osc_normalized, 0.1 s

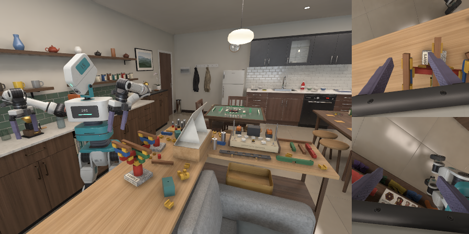R 370 -270 285, 0 0 -100, -100 0 0, 128. L 497 342 337, 5 -26 -96, -83 52 -19, 82. Base. Camera 1421 661 660, -96 3 -28, 4 100 -3

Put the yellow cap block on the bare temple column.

[0.000, 0.000, 0.000, 0.000, 0.000, 0.000, -1.00, 0.014, 0.171, 0.003, -0.053, -0.032, 0.203, -0.28, 0.000, 0.000, 0.000]
